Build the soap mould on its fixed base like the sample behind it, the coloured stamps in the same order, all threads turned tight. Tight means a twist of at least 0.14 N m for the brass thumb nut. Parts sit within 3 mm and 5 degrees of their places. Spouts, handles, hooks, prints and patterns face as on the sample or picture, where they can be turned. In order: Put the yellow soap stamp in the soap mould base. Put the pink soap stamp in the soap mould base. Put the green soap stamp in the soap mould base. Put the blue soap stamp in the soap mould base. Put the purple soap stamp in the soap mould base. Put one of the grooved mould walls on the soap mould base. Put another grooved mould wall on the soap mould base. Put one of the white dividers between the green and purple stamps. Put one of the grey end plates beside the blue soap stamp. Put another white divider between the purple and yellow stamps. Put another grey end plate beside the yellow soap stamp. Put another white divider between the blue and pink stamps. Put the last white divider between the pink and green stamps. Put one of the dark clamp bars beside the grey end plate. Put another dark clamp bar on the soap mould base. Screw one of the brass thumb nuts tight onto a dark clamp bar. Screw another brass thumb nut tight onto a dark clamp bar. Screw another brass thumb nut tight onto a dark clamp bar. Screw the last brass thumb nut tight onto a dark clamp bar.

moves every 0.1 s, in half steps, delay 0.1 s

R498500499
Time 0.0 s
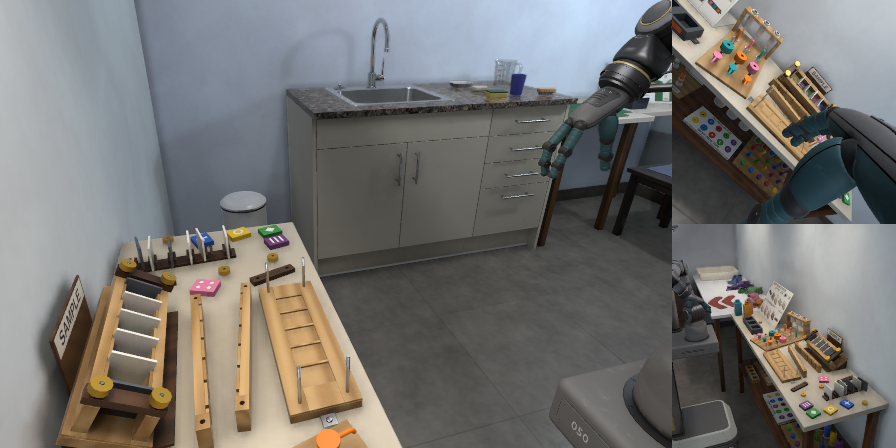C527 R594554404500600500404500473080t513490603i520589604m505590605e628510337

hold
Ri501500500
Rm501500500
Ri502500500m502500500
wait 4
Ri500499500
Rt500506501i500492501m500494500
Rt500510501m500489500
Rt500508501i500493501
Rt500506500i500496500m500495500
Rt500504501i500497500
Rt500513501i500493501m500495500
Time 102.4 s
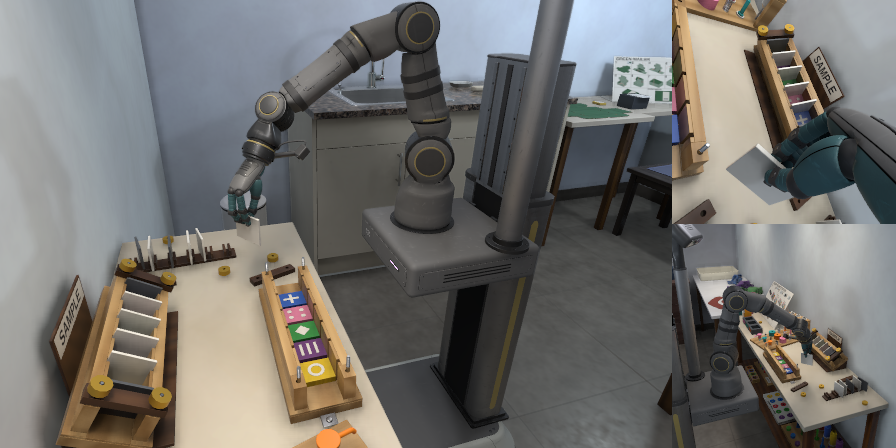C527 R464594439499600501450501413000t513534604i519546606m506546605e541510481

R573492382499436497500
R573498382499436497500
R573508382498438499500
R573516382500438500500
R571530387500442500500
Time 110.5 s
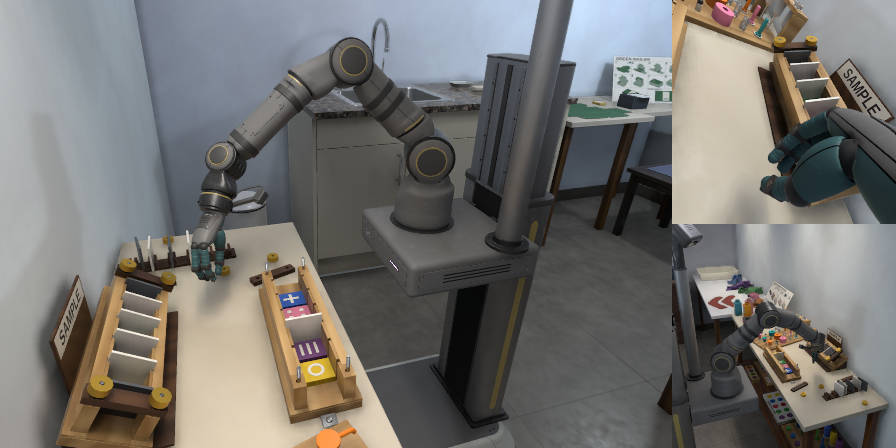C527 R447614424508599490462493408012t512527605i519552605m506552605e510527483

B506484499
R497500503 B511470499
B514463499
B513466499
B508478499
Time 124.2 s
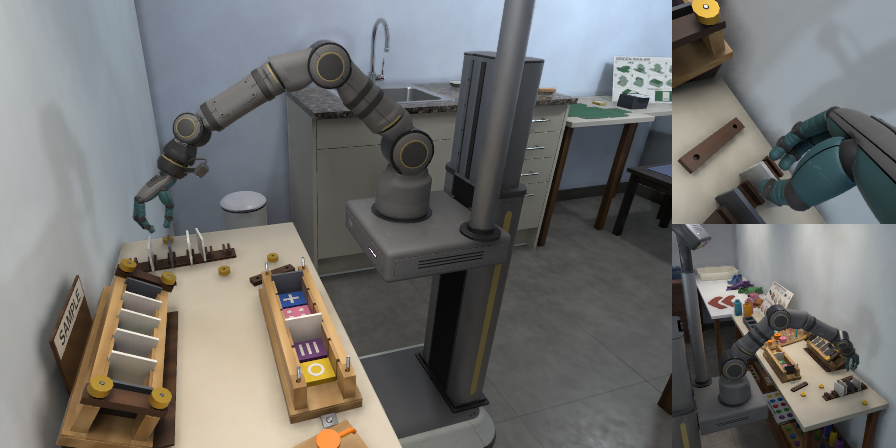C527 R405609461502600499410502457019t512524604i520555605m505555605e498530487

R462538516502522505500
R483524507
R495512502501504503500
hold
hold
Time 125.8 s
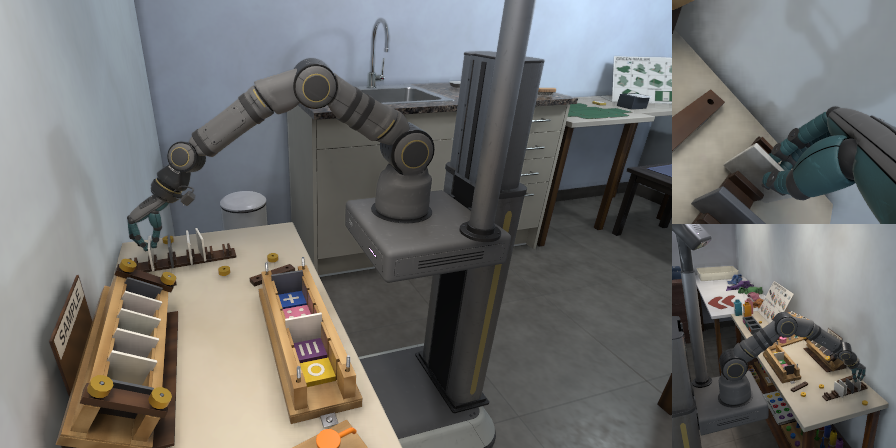C527 R400621463499600500406499466002t513531605i520545606m506545606e492537485

Rt503522490i498492496m499493495
Ri498492496
R500488500t502518492i498491496m499491495
R500468500
R509442493500496500500
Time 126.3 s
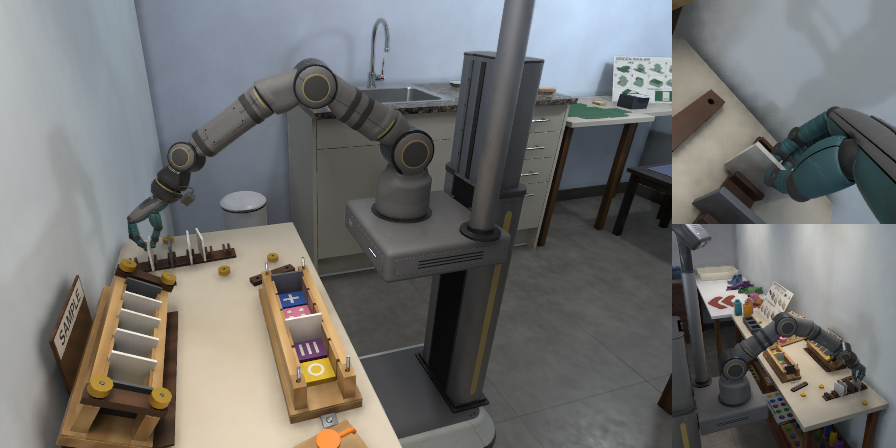C527 R400620463500600500406500466000t513534604i520546605m505546605e493536485

R526420480500488500500
R553416459500476500500
R578428436501464498500
R594446421501456498500
R603460411501452498500
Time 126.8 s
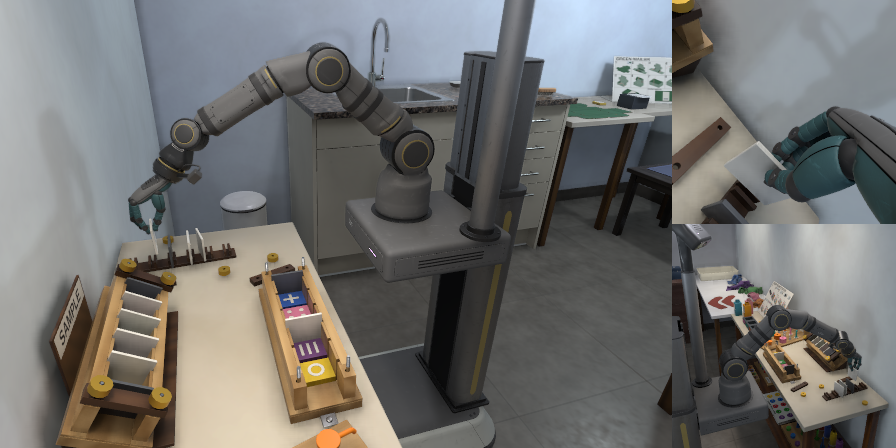C527 R409606456499600500412500453000t513534604i520546605m504545605e502525486

R607468408500450500500
R608474409500450500500
R608478409501450498500
R608482409501450498500
R607484406501450498500
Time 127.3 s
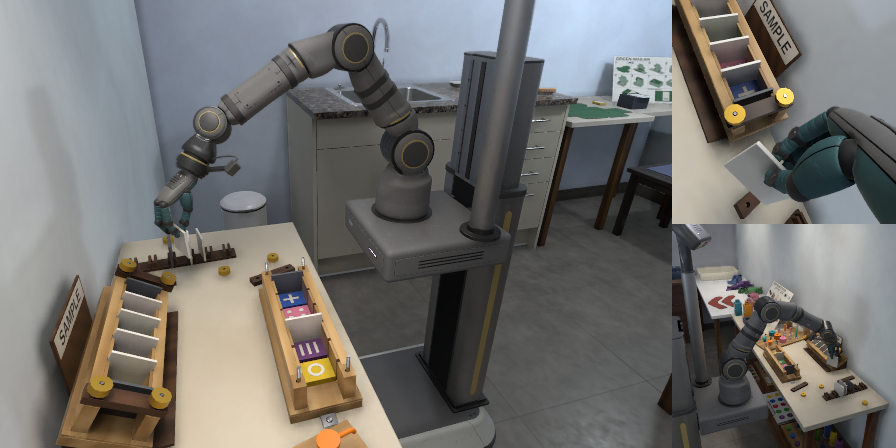C527 R432600437499600501434500425000t513534604i520546605m504545605e512518487

R607486408501450498500e532484488
R607488408501450498500
R608492409501450498500
R607492408500450500500
R608496409501450498500
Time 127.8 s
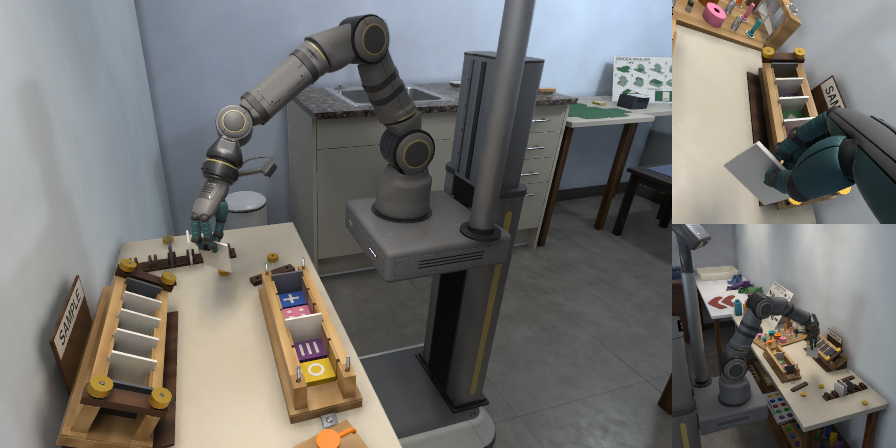C527 R454597418499600501465501406000t513534604i520546605m504545605e518515484

R608496409501450498500
R607498408501450498500
R606502410501450498500
R607506408501450498500
R605512412500452500500
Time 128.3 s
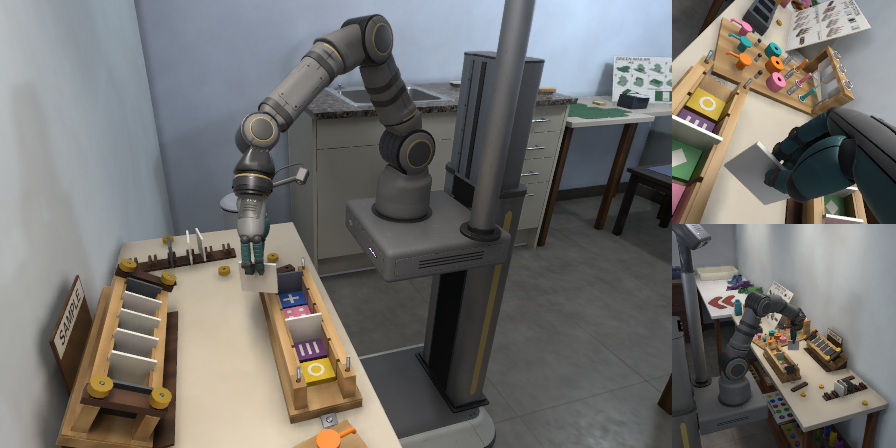C527 R477597398499600502500502400000t513534604i520546605m504545605e518517479

R603522413500452500500
R584532430501462498500
R554542455501476498500
R524540479500488500500t501517493i498490496m500492496
hold
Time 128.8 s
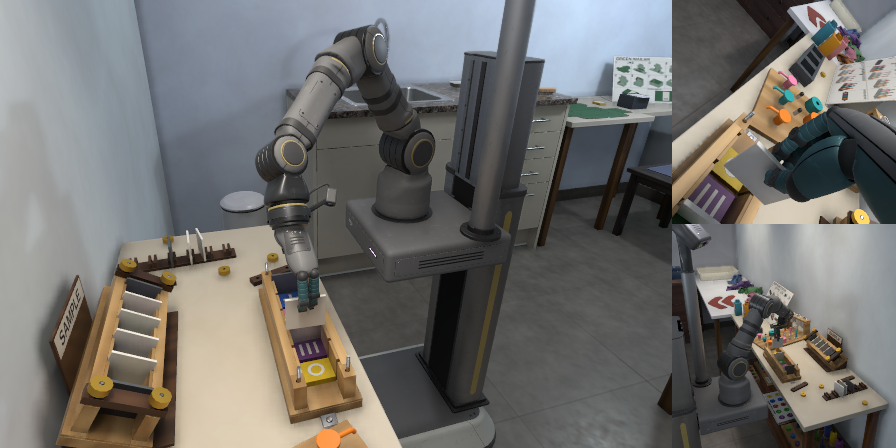C527 R495603383499600503528503404000t513534604i520546605m504545605e514522471

hold
R499502502
hold
hold
hold
hold
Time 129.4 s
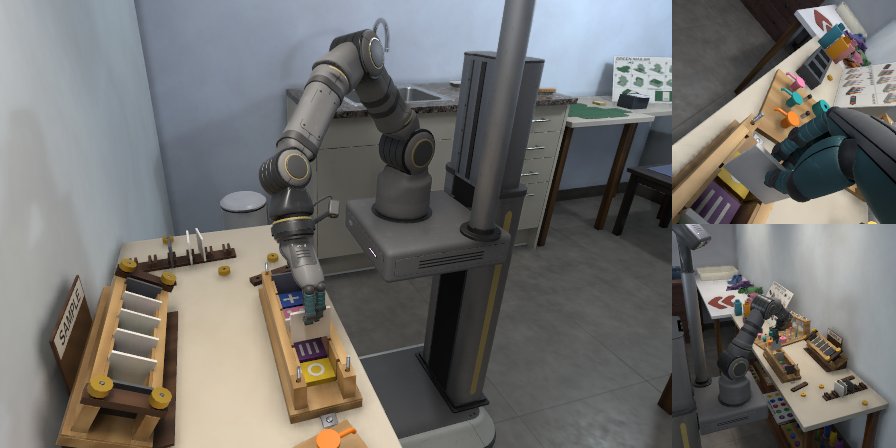C527 R495606383499600503529503404000t512533604i520545605m505545605e514523470

hold
R497498503
hold
hold
R499498502
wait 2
R499500504492502497500
R500504506485502495500
R498506506485502495500
R501506504
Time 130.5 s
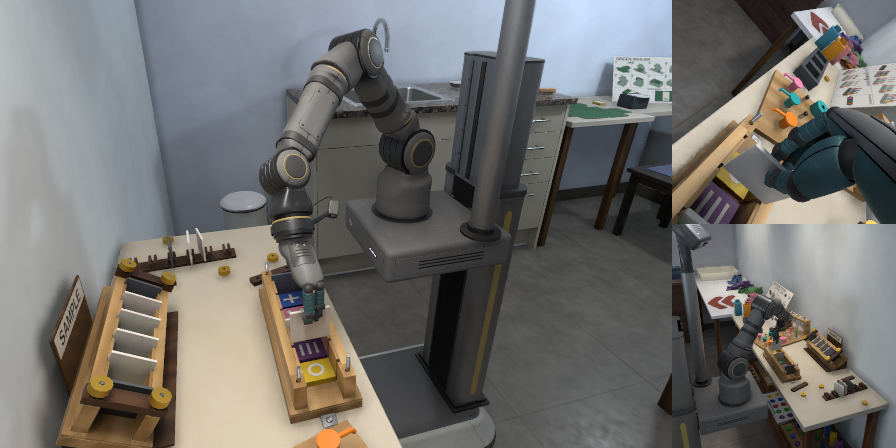C527 R495606383500600498528498404000t512533604i520545605m505545605e512523473

R499508502
R499510502
R499512502
R499514502
R499510502
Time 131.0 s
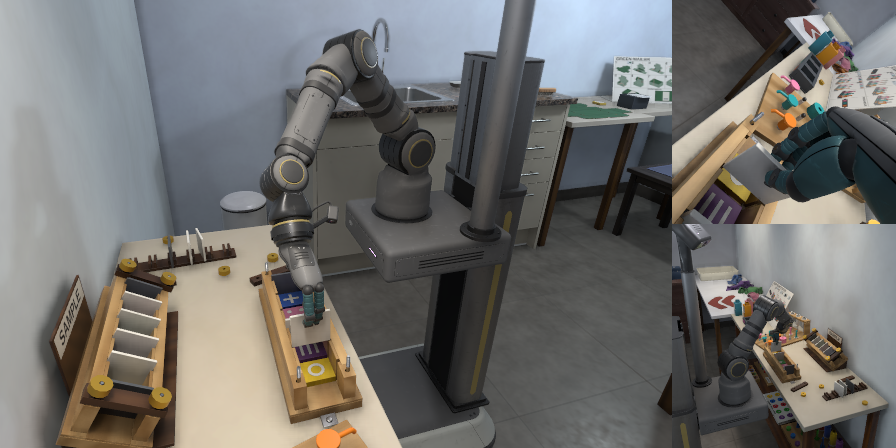C527 R495608383501600495528495404000t512533604i520545605m505545605e510524473

hold
hold
hold
R499514502
R499530502
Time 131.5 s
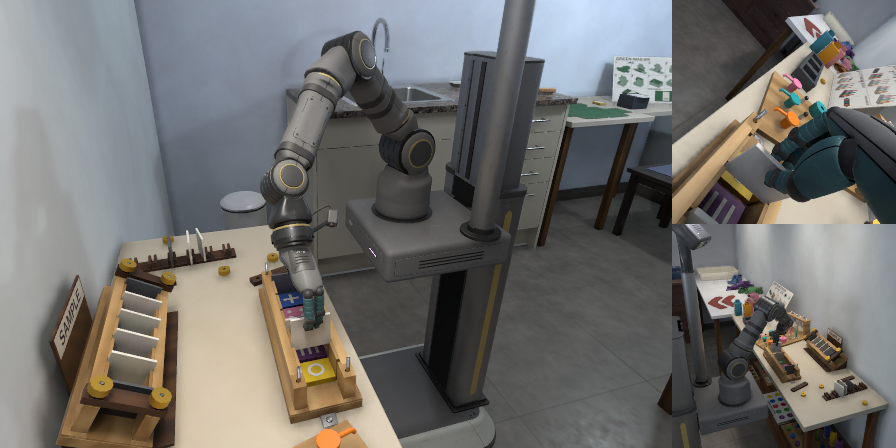C527 R495610384501600495528495404000t512533604i520545605m505545605e510524473

R499542502
R499544502
R499536502
R499528502
hold
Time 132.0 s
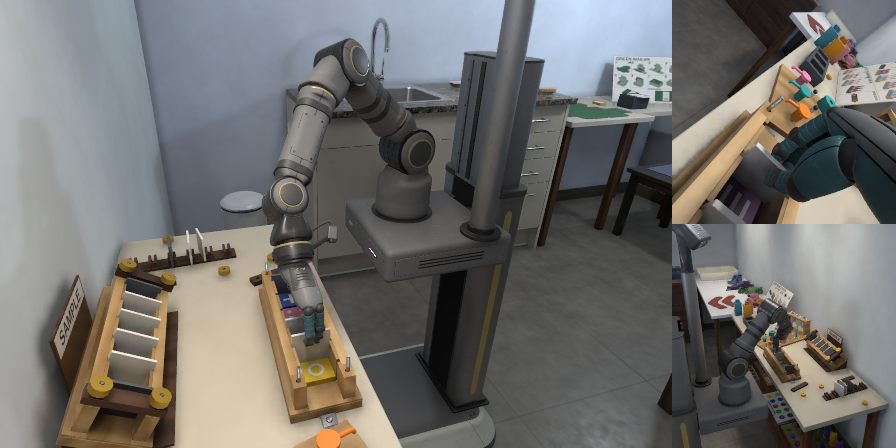C527 R495618384501600495528495404000t512533604i520545605m505545605e506528471

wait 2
Rt502514495i498492497m500494497
Rt501505498i499497499m500498499
Rt500499500i500501500m500501500
Rt500499500i500501500m500501500
Rt500498500i500502500m500502500
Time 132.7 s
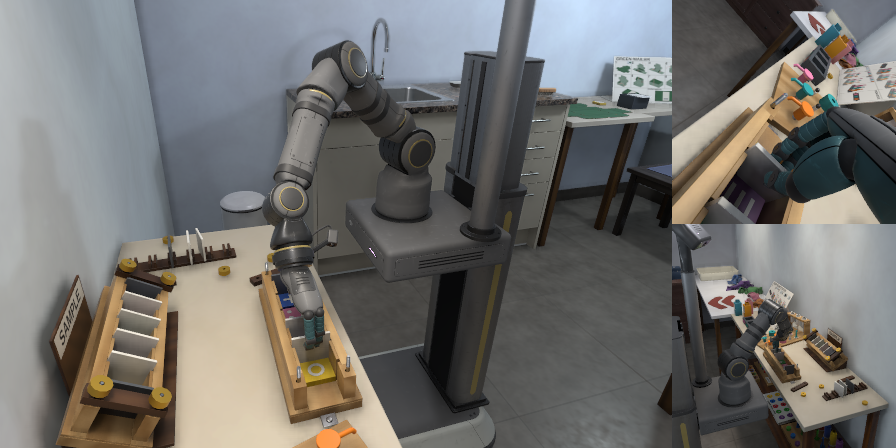C527 R495619384501600495528495404003t512531604i520547605m505547605e506528471

Rt500498500i500503500m500502500
Rt500495500i500506500m500506500
hold
Rt501496500
hold
R499486502t501497500i500503500m501502500
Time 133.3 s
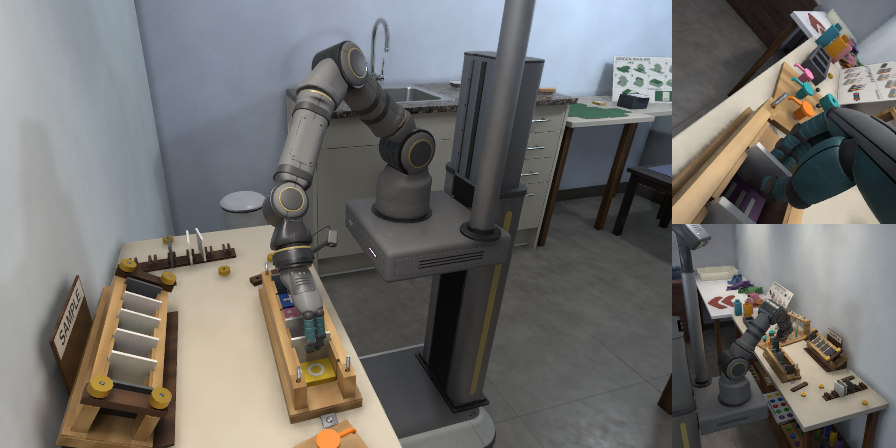C527 R495619384501600495528495404014t512526604i520553605m505553605e506528471

R499468502
R486454514500506500500
R467450535500516500500
R439458559501530498500
R422470578501540498500
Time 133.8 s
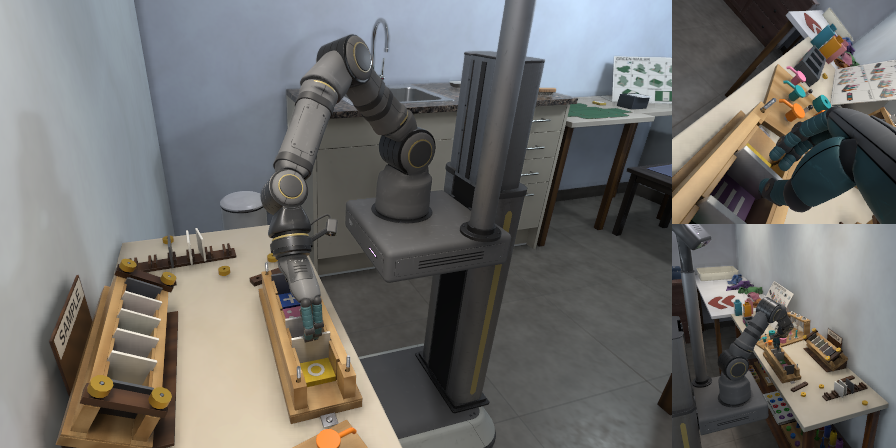C527 R492612386501600495523495403018t513524604i520555605m506555605e509523475

R411482590503546499500
R407490595503548499500
R405494594503548499500e520480534
R405496594503548499500
R405496594503548499500
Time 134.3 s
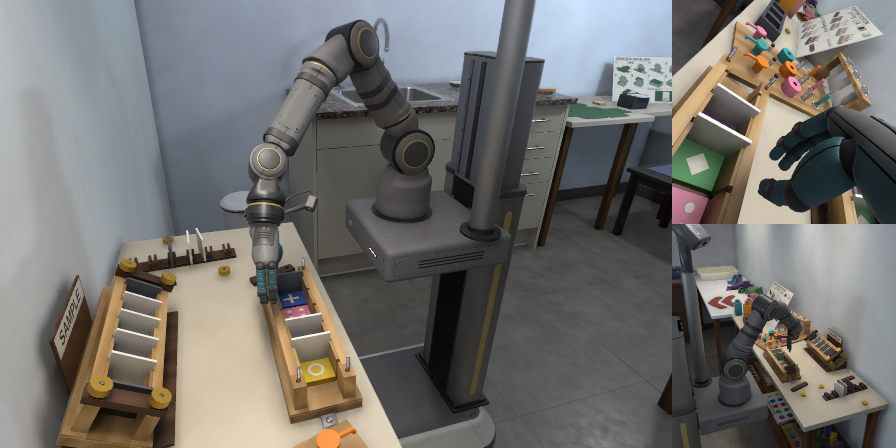C527 R474609405501600496490496401018t513524604i520555605m506555605e513518484

R405498594503548499500
R405498594503548499500
R405500594502548501500
R405500594502548501500
R405500596502548501500
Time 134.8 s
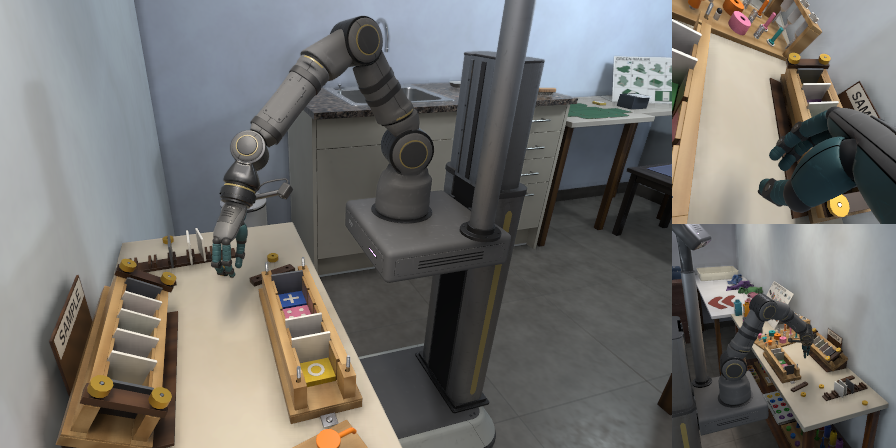C527 R454608424501600497457498410018t513524604i520555605m506555605e513517489

R405500594502548501500
R407502595502548501500
R405502594502548501500
R407504595502548501500
R405504594502548501500
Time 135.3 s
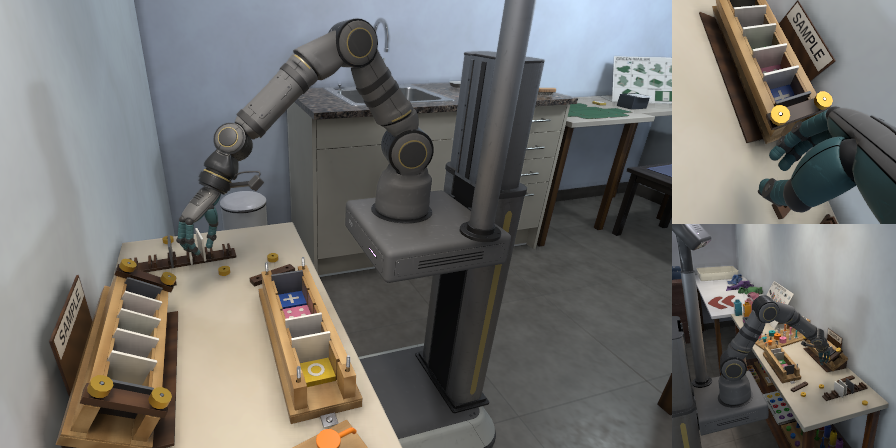C527 R434609443500600498429499430018t513524604i520555605m506555605e510519490

R406506592502548501500
R409508591502548501500
R411512590502546501500
R425520575502538501500
R449530550502526501500
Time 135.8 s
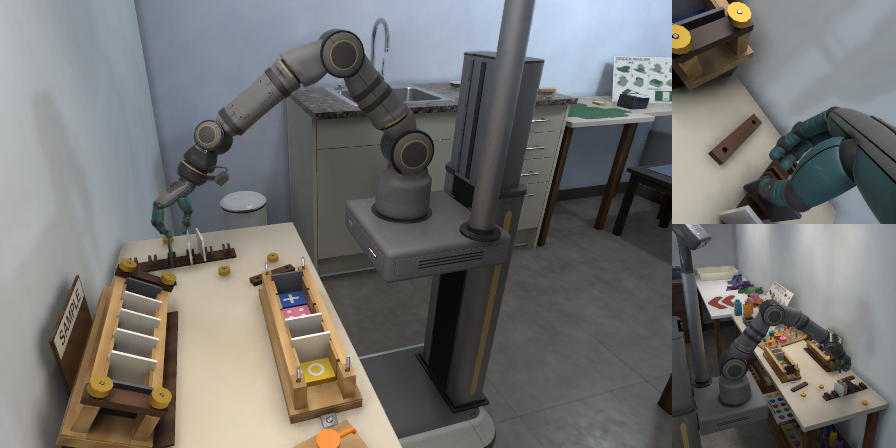C527 R415611462500600499409500458018t513524604i520555605m506555605e503524488

R474532527
hold
R497508503499502502500
hold
hold
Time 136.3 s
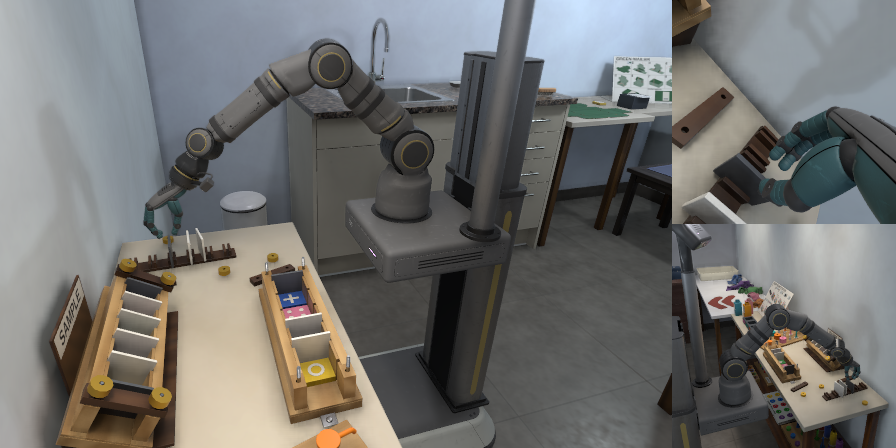C527 R410615467500600500406500466018t513524604i520555605m506555605e500527487

hold
hold
hold
R502500501
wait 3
R500518500t500502500i500497500m500498500
R500536500501500498500t500504500i500495500m500496500
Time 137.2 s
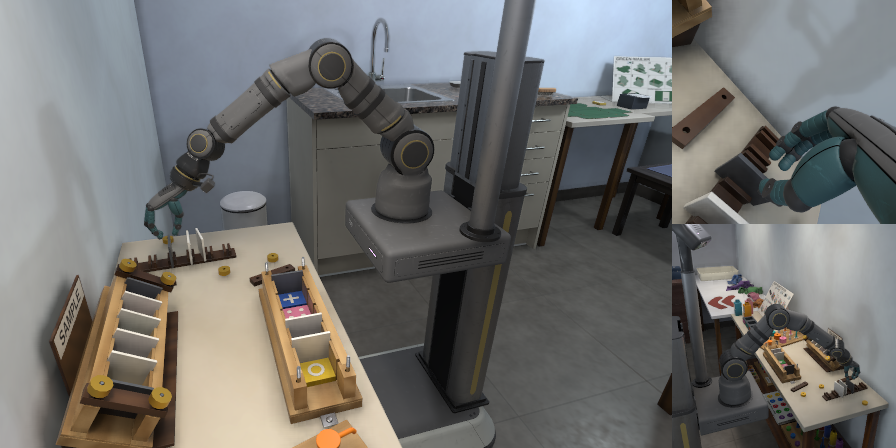C527 R410615467499600500406499466018t513524604i520555605m506555605e500527488

R500544500m500496500
R500534500t500504500i500495500m500496500
R501520498t500503500i500495500m500495500
R500508500t500503500i500495500
Rt500503500i500495500m500495500
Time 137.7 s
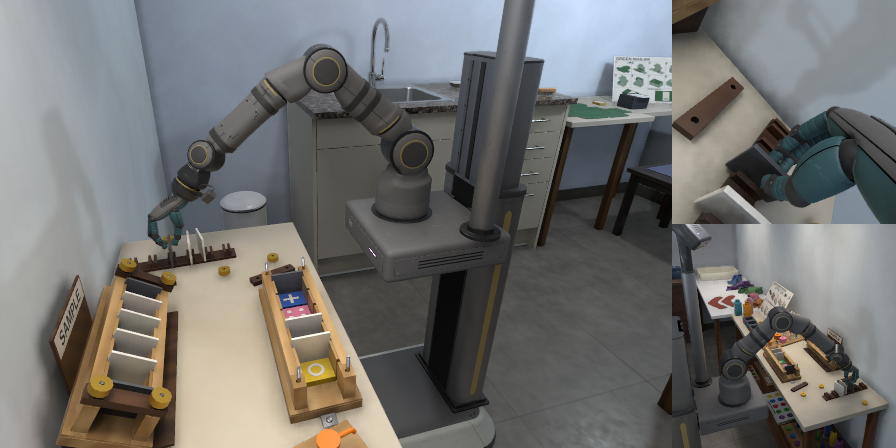C527 R410622467500600500406500466007t513529604i520548606m506548605e497530488

Rt500503500i500494500m500495500
Rt500504500m500495500
Rt500504499i499497499m499499499
Rt501512496i498495497m499496497
Rt502519491i498492495m499493495
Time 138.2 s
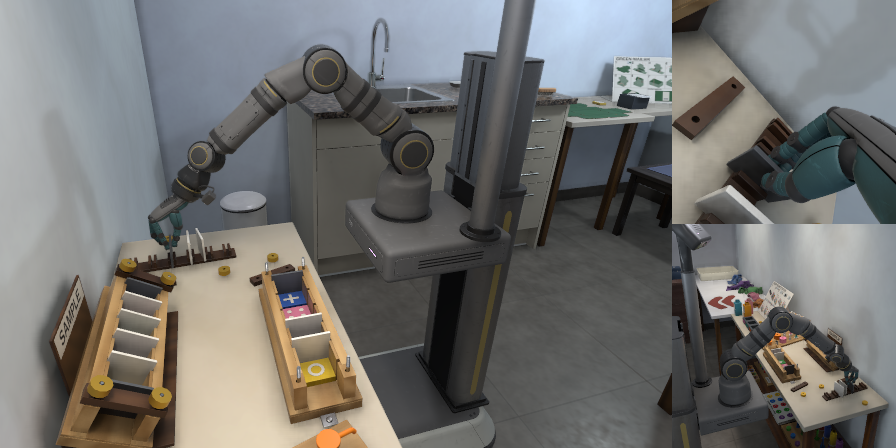C527 R410622467500600500406500466001t513530605i520544606m505545605e497530488

R503490499500498500500t502520491
R506472496500496500500t502521491i498489495m499491496
R520452479500490500500t502520492
R542438453502478501500
R566436428503468499500
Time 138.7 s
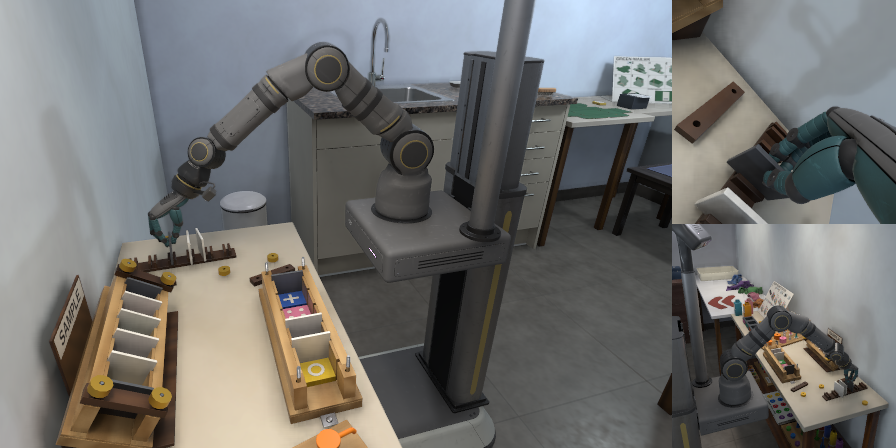C527 R412617465500600500407500463000t513532604i522543605m505544605e501526488

R582442410503460499500
R590452402501456498500
R595462400501454498500
R595468398500452500500
R595472398500452500500
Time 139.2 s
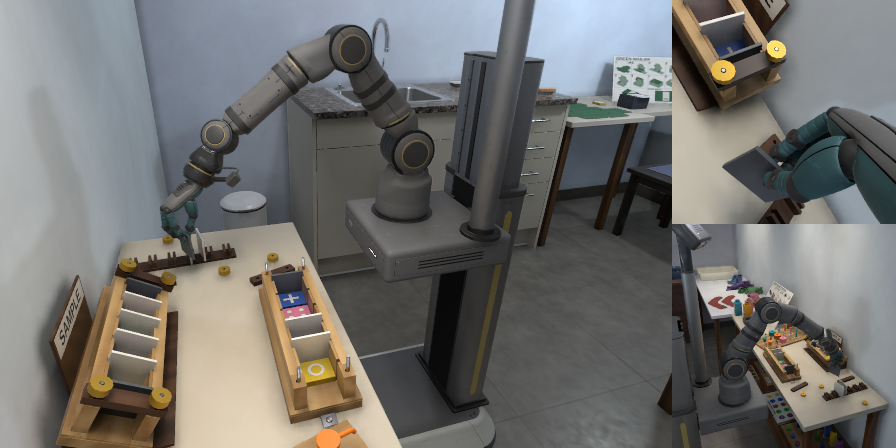C527 R430607446500600501422501438000t513532604i522543605m504544605e512518487

R596474396501452498500e537482485
R596476396503452499500
R597480394503452499500
R596482396501452498500t503521492i495489495m500490495
R596484396501452498500
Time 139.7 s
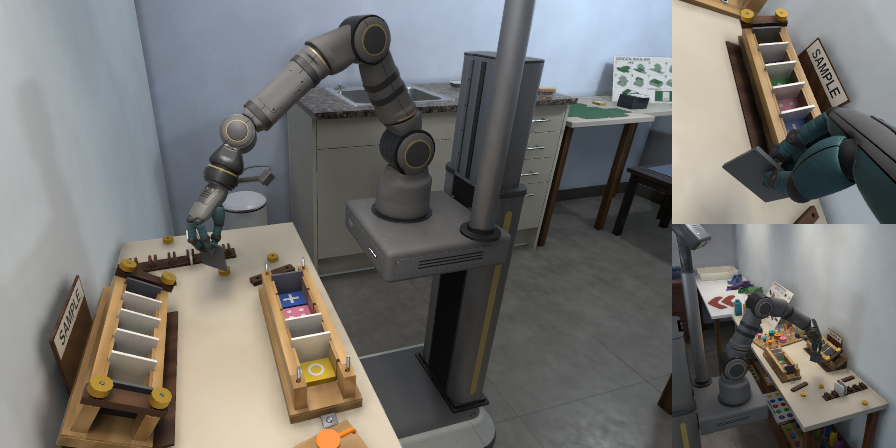C527 R450602424499600503448502415000t513532604i522543605m505544605e518515484

R596486396501452498500
R597488394501452498500
R597490394501452498500
R597492394501452498500
R599494395501452498500
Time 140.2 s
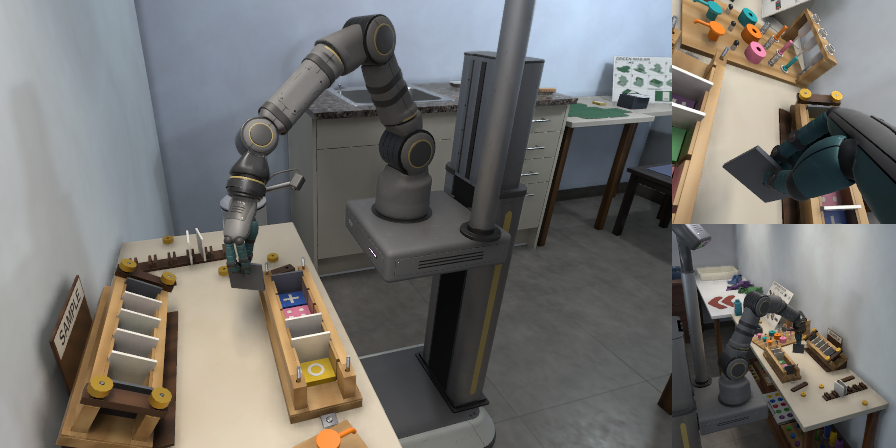C527 R470599402499600503480503402000t513532605i520543606m506544605e519516479

R596498396503452499500
R599502395503452499500
R595508398501452496500
R592518401501454496500
R575528420501462498500
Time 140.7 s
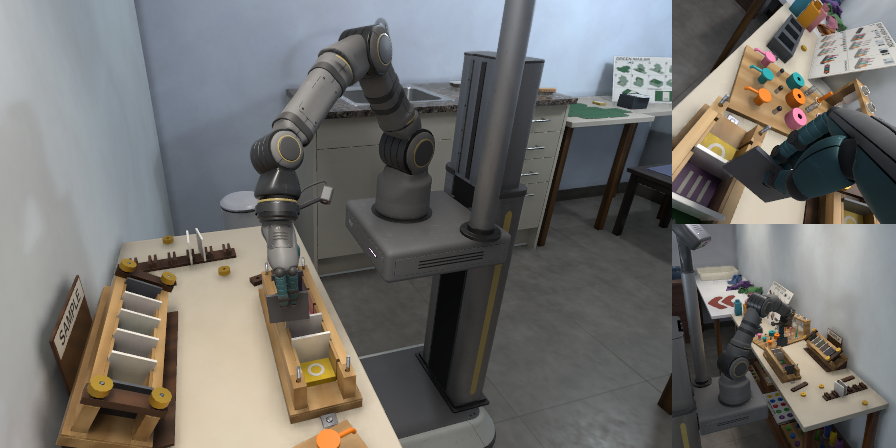C527 R491600380499600505515505401000t513532605i520543606m506544605e516523467

R548540447500476500500t504520491
R523538476498488499500
hold
R500510500
hold
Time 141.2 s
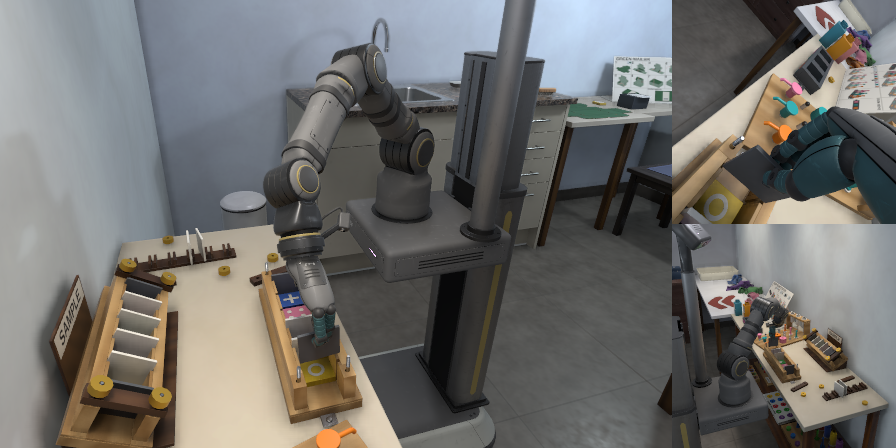C527 R499606371499600505529505404000t513532604i520543606m506544605e514528461

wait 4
R499498504
hold
hold
hold
R499498504489506502500
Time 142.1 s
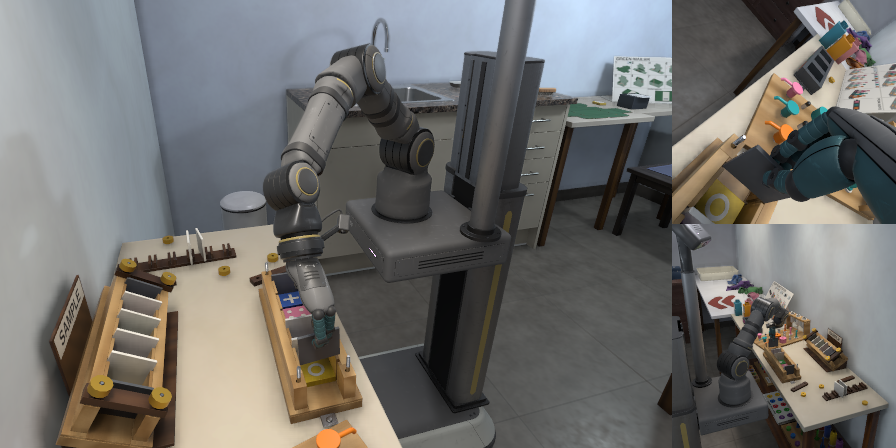C527 R499607371499600505529505404000t513532604i520543606m506544605e514528461

R499500508479510505500
R499502508479510505500
R498504506
R499506502
R497508501
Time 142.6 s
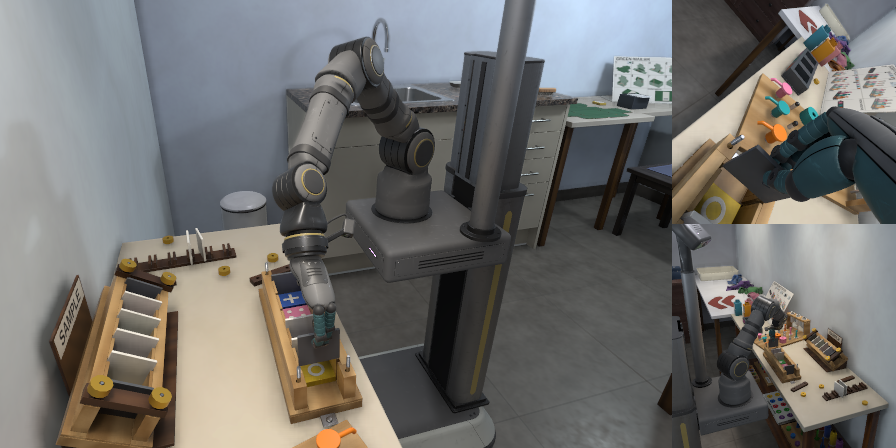C527 R499607372496600495524496403000t513532604i520543606m506544605e513526465

R499512504
R499514504
R499512502
hold
hold
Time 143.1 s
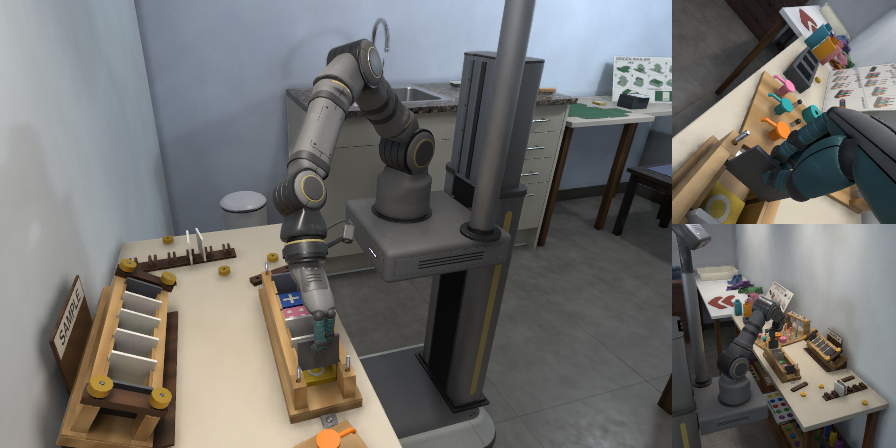C527 R499610372497600495524496403000t513532604i520543606m506544605e512527465

hold
R499512502
R499528502
R499542502
R499544502
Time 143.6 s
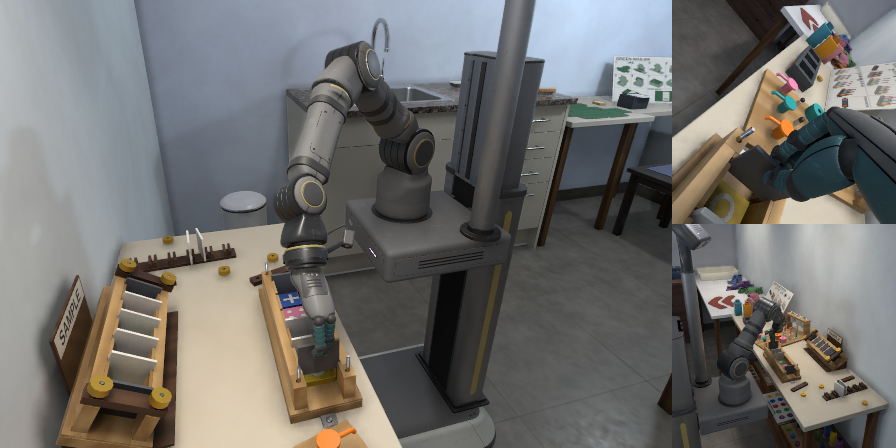C527 R499614372496600495524496403000t513532604i520543606m506544605e511528464

R499536502
R499526502
R499514502
hold
hold
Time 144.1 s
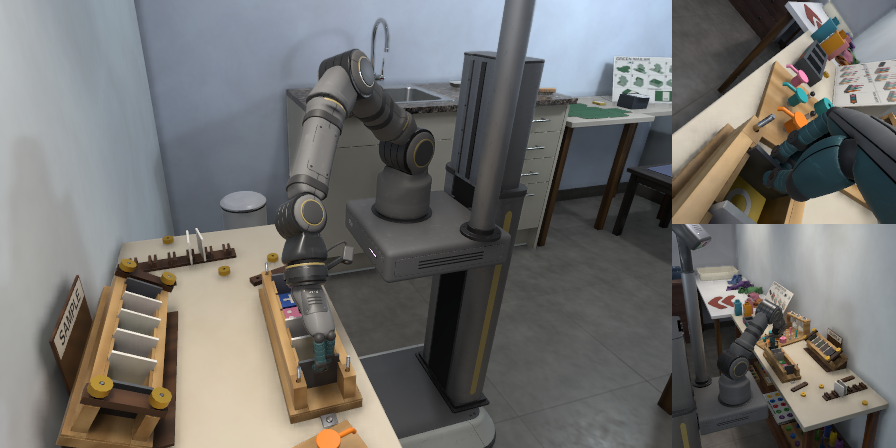C527 R499619372496600495524496403000t513532604i520543606m506544605e509531463

hold
Rt502511496i498494498m499495497
R497498501t500499500i500499500m500499500
Ri500501500m500501500
Rt500498500i500501500m500502500
Rt500499500i500504500m500502500
Rt500498500m500503500
Rt500494500i500510500m500508500
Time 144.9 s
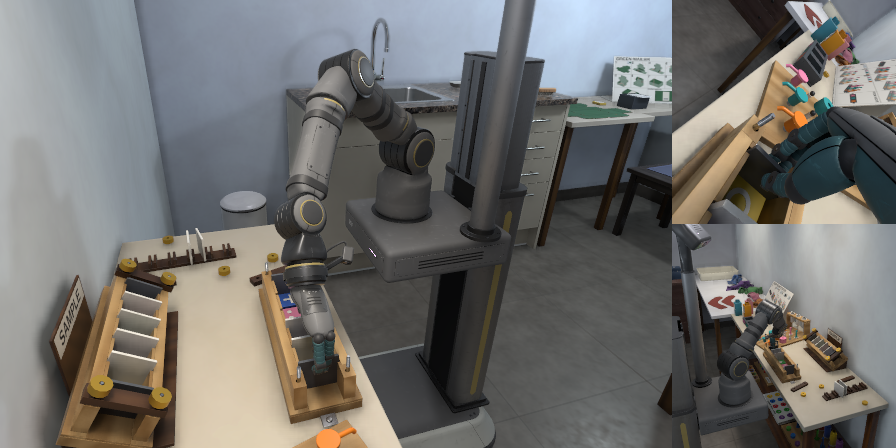C527 R499619372496600495524496403005t513529605i520547606m506547606e509531463

Rt500495500i500507500m500507500
Rt500497500i500505499m499505500
hold
R499488502t500502500i500498500m499499500
R499470502
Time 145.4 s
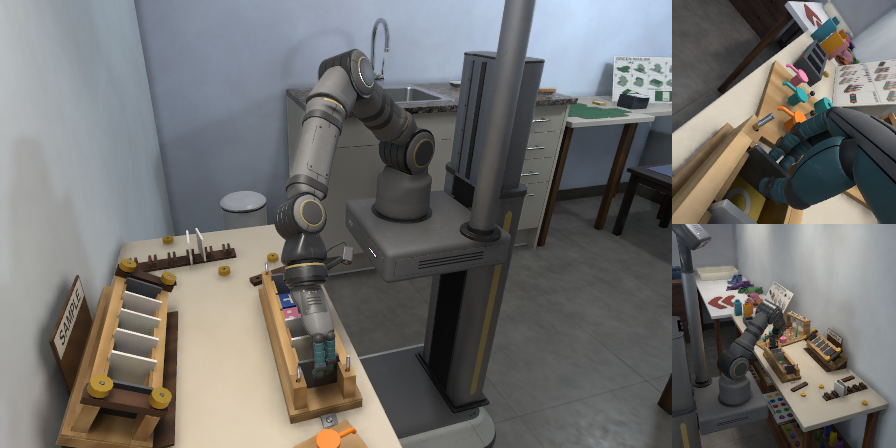C527 R499619372497600495524496403016t513525605i520554605m505554606e509531463

R492448510500504500500
R481432525500510500500
R461436550500520500500
R439456576499532497500
R424476596499542496500
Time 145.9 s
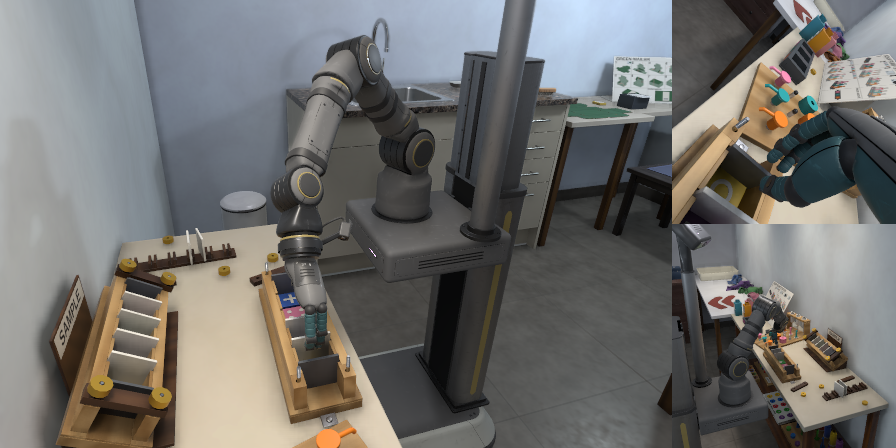C527 R494608378496600495515495401013t513527605i520552606m505553606e513523470

R416490606499546496500
R413494609501546496500
R413498609501546498500e521472548
R413500609501548496500
R413500609501548498500
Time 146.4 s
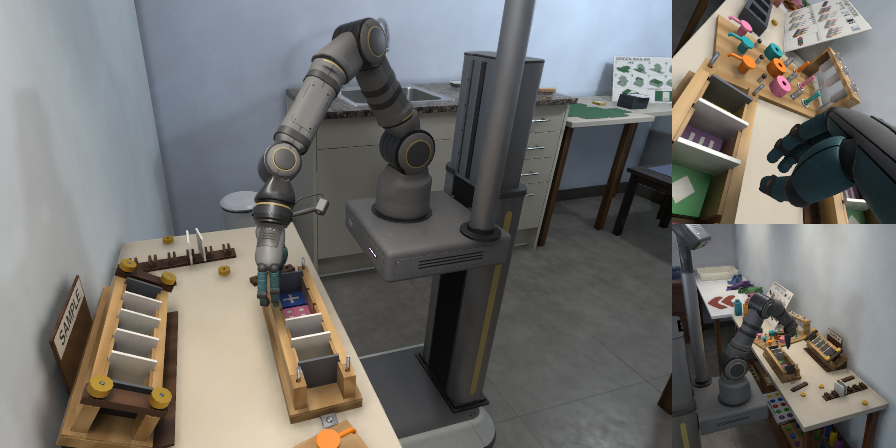C527 R476607400497600496481495402013t513527605i520552606m505553606e516517482

R413500609501548496500
R413502609501546498500
R413504609501546496500
R413504609501546498500
R413504609501548498500
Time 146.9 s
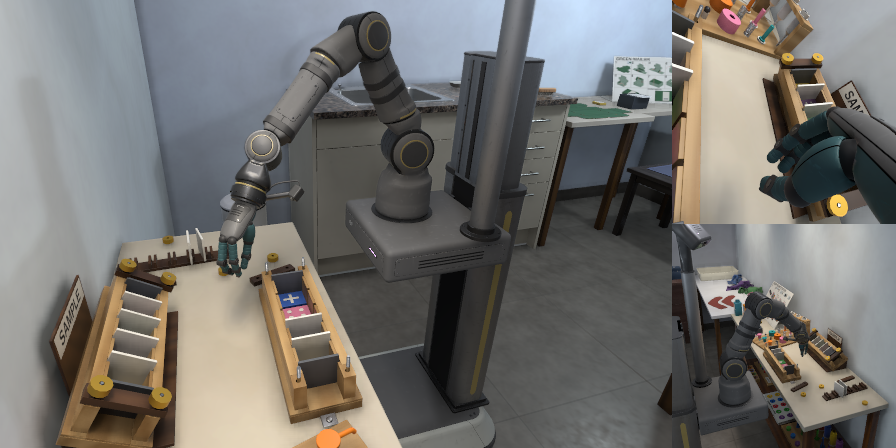C527 R457607423498600497449496414013t513527605i520552606m505553606e518515488

R413504609503548499500
R413506607503548499500
R413506607503548499500
R413508607501548498500
R413510609501546498500
